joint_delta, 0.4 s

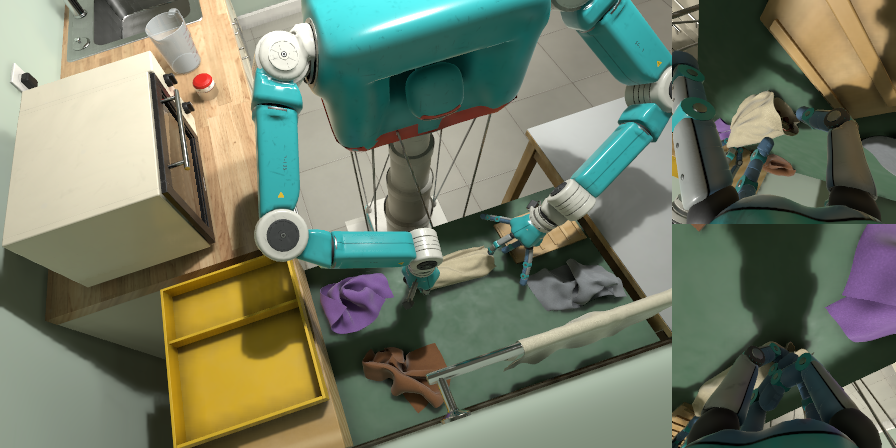R joints 59 30 -89 95 61 -69 -105, 369 -108 797, 0 0 -100, -99 -11 0, 0, tips 0 -1 117, -17 0 78, 0 11 124, 11 0 101. L joints 34 45 -69 102 69 -43 -33, 343 112 796, 1 -57 -82, -8 82 -57, 40, tips 0 27 124, 96 0 109, 0 -26 123, -96 0 108. Torso joints 539. Base. Camera 670 -264 1773, -48 0 -88, 25 96 -14

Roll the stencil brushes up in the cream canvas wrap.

Rt500504497i500500501m500490495r503500497 L459488512451623582342501t500500500i500500499m500500500r499500500 B500500500
